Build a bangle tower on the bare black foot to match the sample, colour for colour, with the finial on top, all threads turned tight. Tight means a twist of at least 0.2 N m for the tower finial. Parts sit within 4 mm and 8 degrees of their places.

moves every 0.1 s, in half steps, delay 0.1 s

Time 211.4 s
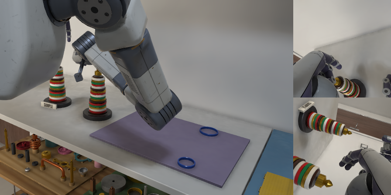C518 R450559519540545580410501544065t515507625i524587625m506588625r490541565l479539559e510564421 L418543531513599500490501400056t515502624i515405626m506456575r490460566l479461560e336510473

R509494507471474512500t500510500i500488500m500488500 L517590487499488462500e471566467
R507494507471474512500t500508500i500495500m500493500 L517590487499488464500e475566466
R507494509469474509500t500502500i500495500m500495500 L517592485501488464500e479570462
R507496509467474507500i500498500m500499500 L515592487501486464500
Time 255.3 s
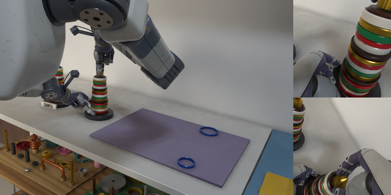C518 R455569526499600500510500599020t515529624i523564625m506564625r490543556l478542551e507543444 L448611525570570511513501401053t522499625i519406626m506456573r490460565l479460559e351562448

R500502504498590496500
R500502504498564498500e444492523
R502502504498534498500
R502502502498514498500
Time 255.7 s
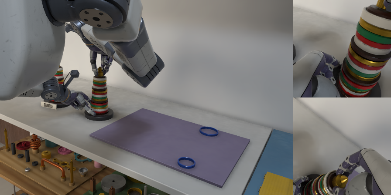C518 R455569526499600501560500580020t515529624i523565625m506564625r490543556l478542551e497543449 L448611525570570511513502401053t522499625i519406626m506456573r490460565l479460559e352562448

hold
hold
R502502504498498500500t501508498i500496499m500494498
R502502504498492500500t500502500i500499500m500499500
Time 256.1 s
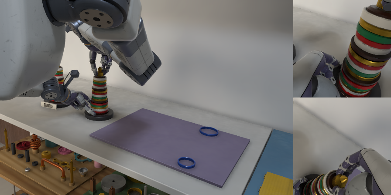C518 R455569526500600501563499578020t516529624i523565625m506564625r490543556l478542551e496542449 L448611525570570511513502401053t522499625i519406626m506456573r490460565l479460559e351562448

R502504504498474500500t500498500i500502500m500502500
R500504504498450500500t500497500i500504500m500504500
R502504504498422500500t500497500
R502504504500402500500
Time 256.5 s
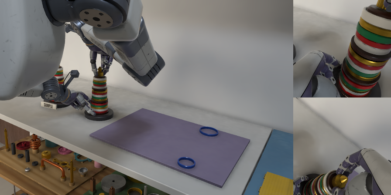C518 R455569526500600500549500587024t516527624i523567625m506567625r490543556l478542551e500543448 L448611525570570511513501401053t522499625i519406626m506456573r490460565l479460559e352562448

R502504504500390500500i500499500e580484475
R502502504500388502500t500499500i500499500m500501500r500499502l500499501
R503502506500390502500i500501500r500498506l501498505
R503502506500390502500r500499505l500498503
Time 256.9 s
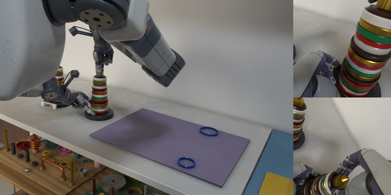C518 R455569526501600500472500596028t516525624i524568625m506569625r490542557l478542551e516539443 L448611525570570511513501401053t522499625i519406626m506456573r490460565l479460559e351562448

R503502506500392502500r500499503l501498505
R501502506500392502500t499499500r500500502l500499504
R501502506498390502500r500500502
R499502506498388502500r500500502l500500502
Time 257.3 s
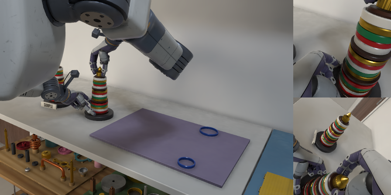C518 R455569526501600500421501561030t515524624i524569625m506569625r490541562l479539557e517535445 L448611525570570511513501401053t522499625i519406626m506456573r490460565l479460559e351562448

R499500508500392502500r500500502l501500502
R499502506500400502500r500500502
R501504506500412500500r500500502
R502504504500424500500
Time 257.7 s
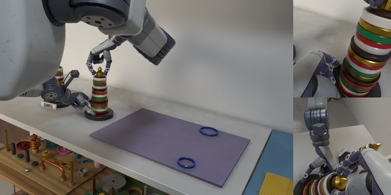C518 R455569526500600500401500486030t515524624i524569625m506569625r490541565l479539560e498523458 L448611525570570511513501401053t522499625i519406626m506456573r490460565l479460559e351562448

R502502504500446500500r500499501
R502502504498472498500
hold
hold
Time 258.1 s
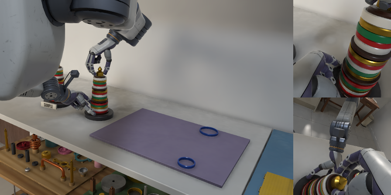C518 R455569526500600500410500456030t515524624i524569625m506569625r490540566l479539560e486515462 L448611525570570511513502401053t522499625i519406626m506456573r490460565l479460559e352562448

R502504504500500500500
hold
hold
Rt500505500i500497500m500495500
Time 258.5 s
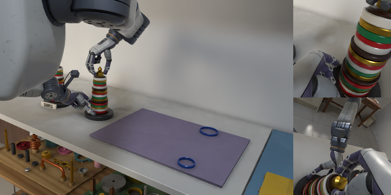C518 R455569526500600500410500456030t515524624i524569625m506569625r490540566l479539560e486515462 L448611525570570511513501401053t522499625i519406626m506456573r490460565l479460559e351562448

hold
Rt500505500i500497501m500495500
Rt500499500i500497501
Rt500502499i500501500
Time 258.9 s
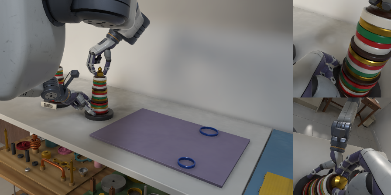C518 R455569526500600500410500456024t515527625i524567625m506565625r490540566l479539560e486515462 L448611525570570511513501401053t522499625i519406626m506456573r490460565l479460559e351562448

Rt501508498i500499499m500497499r500500499l500500499
Rt501514497i499497499m500495498r500500497l500500497
Rt502516496i499495498m500494497
R500504504500502500500r500500497l501500497
R500504504500520500500i500496499m500492497r500500497l501501497
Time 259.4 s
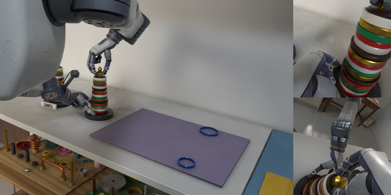C518 R455569526500600500410500456020t515528624i523564624m506564625r490540563l479539557e487515462 L448611525570570511513501401053t522499625i519406626m506456573r490460565l479460559e351562448

R500504504500542500500t501514496
R500504504500568502500r500500497l500500498
R500504504500586502500l500500498e605564449
R500504502500600502500r500501497l500500498
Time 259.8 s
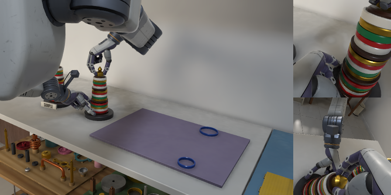C518 R455569526501600501402501479020t515528624i524564625m507564625r490540560l479540554e498523458 L448611525570570511514501401053t522499625i519406626m506456573r490460565l479460559e351562448

R500504502498608500500
R500504502500610502500l500501498
R500504502500610502500t503514496m499492497r499501499e538548453
R500504502500610502500
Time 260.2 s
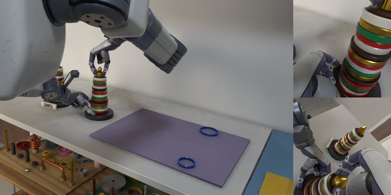C518 R455569526501600500416501555020t513529624i524564625m507564625r491541557l479541552e517535445 L448611525570570511513501401053t522499625i519406626m506456573r490460565l479460559e351562448

R500504504500612500500
R500504504500614500500t504513497r500501499l500501499
R500504504500614500500
R500504504500614500500
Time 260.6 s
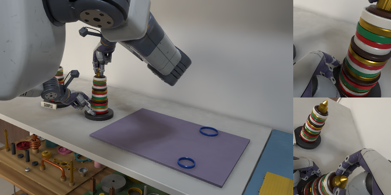C518 R455569526499600500476500597019t514530624i524564625m506565625r490542556l478542551e514541443 L448611525570570511513501401053t522499625i519406626m506456573r490460565l479460559e351562448

R500504504498616498500
R500504504498606498500e417500535
R499502506498586498500i499494499r500501500
R500502504498558498500
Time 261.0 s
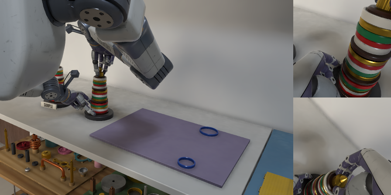C518 R455569526499600501547500589019t515530624i524565625m506565625r490542556l478542550e500543448 L448611525570570511513501401053t522499625i519406626m506456573r490460565l479460559e352562448

R500502504498530498500
hold
Rt502510497
Ri499495498
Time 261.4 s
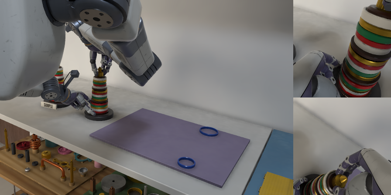C518 R455569526499600501562500578019t515530624i524565625m506565625r490543556l478542550e496543449 L448611525570570511513501401053t522499625i519406626m506456573r490460565l479460559e351562448

Rt502508498i499496499m500493498
R500504504t501503499i500499499m500497499
R502504504498494500500t500499500i500501500m500501500
R502504504498476500500t500497500i500503500m500503500
R502504504498452500500t500496500i500504500m500504500
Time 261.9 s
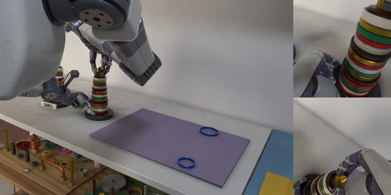C518 R455569526500600500560500580022t515529624i524566625m506566626r490543556l478542550e496543449 L447611525570570511513501401053t522499625i519406626m506456573r490460565l479460559e351562448

R502506504498424500500e566496480
R504504504500402500500r500499501l500500501
R504504504500392500500t500498500r500498503l500498503
R502502504500388502500r500497504l500499503
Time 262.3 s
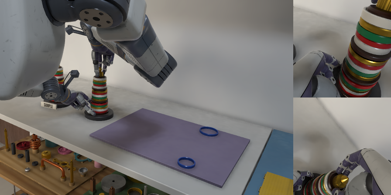C518 R455570526501600500502500600029t515525624i524570625m506569626r490542557l478541552e511541444 L448611525570570511513501401053t522499625i519406626m506456573r490460565l479460559e351562448

R501502506500388502500r500499506l501498505
R503502506500390502500
R503502506500392502500r500500504l500500503
R503502506500392502500l500500502
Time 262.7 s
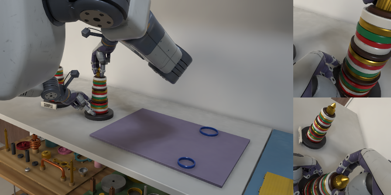C518 R455570526501600500434501575030t515524624i524570625m506569626r490541563l478539557e518536444 L448611525570570511513501401053t522499625i519406626m506456573r490460565l479460559e352562448

R501502506500392502500r500500502
R501502508500390502500r500500502l500500502
R499502506498392502500
R499502506498398502500l501500501
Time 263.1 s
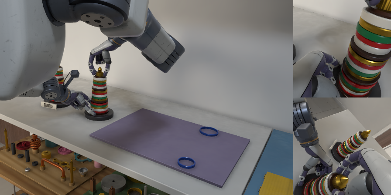C518 R455570526501600500402501521030t515524624i524570625m506569626r490540566l478540559e512532449 L448611525570570511513501401053t522499625i519406626m506456573r490460565l479460559e352562448

R499504506500408500500
R499504506500424500500
R502502504500444500500
R502502504500470498500
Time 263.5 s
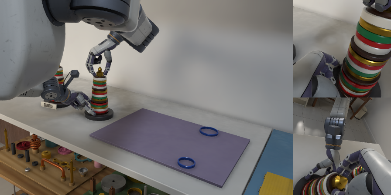C518 R455569526499600500408499460030t515524624i524570625m506569626r490540566l479540559e489517461 L448611525570570511513501401053t522499625i519406626m506456573r490460565l479460559e352562448

hold
R504504504
R504504504498500500500
R502504504
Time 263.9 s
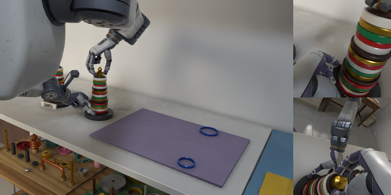C518 R455569526500600501410500456031t515524624i524570625m506569626r490540566l479539559e486515462 L448611525570570511513501401053t522499625i519406626m506456573r490460565l479460559e352562448

hold
Rt500503500i499497500m501496499
Rt500504500i499496500m501494499
Rt500504500m500495500
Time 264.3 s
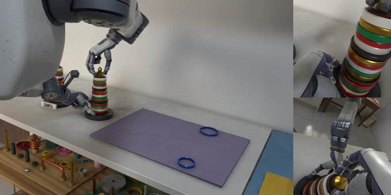C518 R455569526500600500410500456026t515525624i523567625m507566625r490540566l479539559e486515462 L448611525570570511513501401053t522499625i519406626m506456573r490460565l479460559e352562448

Rt500499500i500496500
Rt501503500i501500500
Rt501509498i500498499m500498498r500500497l500500498
R502504504500502500500t501514496i499496498m500495497
R499504506500518500500i499496499r500500497l500500497
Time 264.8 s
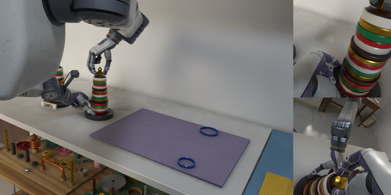C518 R455569526500600500410500456021t515528624i523564624m506564624r490540564l479540558e486515462 L448611525570570511513502401053t522499625i519406626m506456573r490460565l479460559e352562448

R500504504500538500500t501513497i499496499m500494498r500500497
R500502504500562500500r500500497l501501498
R500502504500582502500r500500497l501501498e605566451
R500504504500594502500r500500497l500501498
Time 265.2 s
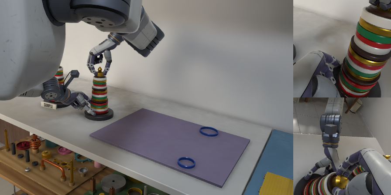C518 R455569526501600500400501492020t515528624i523563624m507564625r490540561l479540555e502526456 L448611525570570511514501401053t522499625i519406626m506456573r490460565l479460559e351562448

R500504504500604502500l500500498
R500504504500610500500m499493498r500501497l500500498
R500504504500610502500e546542452
R500504504500610502500e521542464
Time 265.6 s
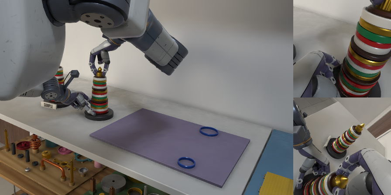C518 R455569526501600500420501560020t515529624i523564624m506564625r491541557l479541552e516535445 L448611525570570511513501401053t522498625i519406626m506456573r490460565l479460559e351562448

R500504504500610502500r499501499l500501499
R500504504500614500500
R500504504500614500500
R500504504498614500500i500495499r500502499
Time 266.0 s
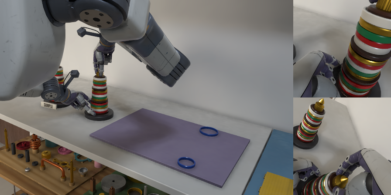C518 R455569526500600501481499598020t515529624i523564624m506564625r490542557l478542551e514541443 L448611525570570511513501401053t522498625i519406626m506456573r490460565l479460559e351562448

R502504504498616500500
R502504504498610498500e421500533
R502504504498590498500
R502502504498564498500
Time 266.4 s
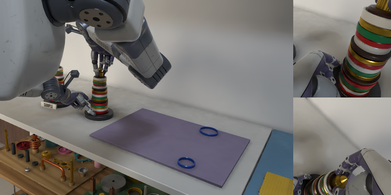C518 R455569526499600501550499587020t515529624i524564625m506564625r490543556l478542551e500543447 L448611525570570511513501401053t522498625i519406626m506456573r490460565l479460559e352562448

R502502502498534498500
hold
R502504502498502500500
hold
